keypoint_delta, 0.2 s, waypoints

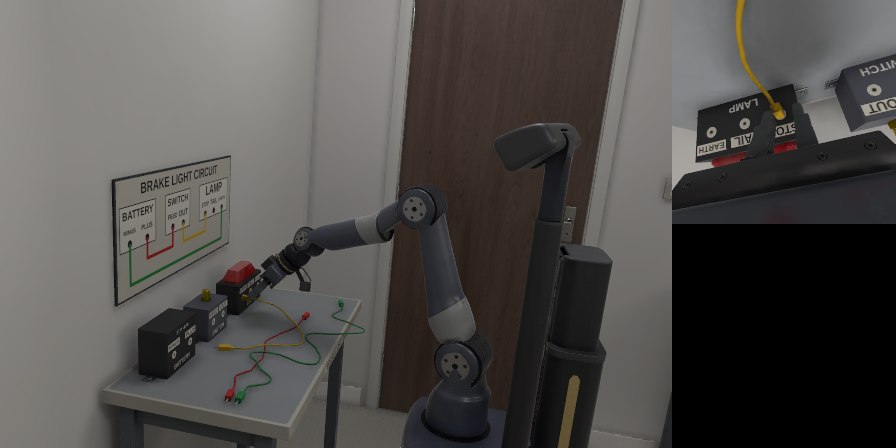R -190 545 1465, -65 74 15, -22 0 -98, 24. Base. Camera 1461, 1 22 97, 100 -7 0

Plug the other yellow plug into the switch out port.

R503484417495501494501501473 B500499500
